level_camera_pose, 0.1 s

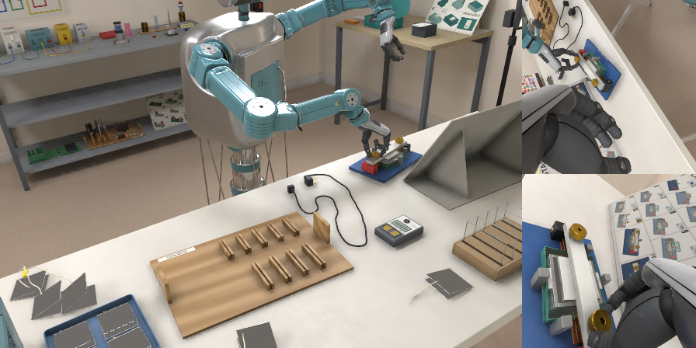R 331 714 1334, 0 100 0, 100 0 -4, 11, tips 15 29 124, 17 65 126, 6 44 69. L 499 514 1741, 67 73 -7, 48 -36 80, 22, tips 15 -28 124, 24 -65 125, 7 -66 125. Base. Camera 785, -3 50 87, 100 6 0
R583679584500600500600500496011t500500500i500500500m500500500 L625628685567573493548464580022t500500500i500500500m500500500 B500500500

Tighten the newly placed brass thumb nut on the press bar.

R583679584500600500600500496012t503497500i498502499m500500499 Li500501500m500501500
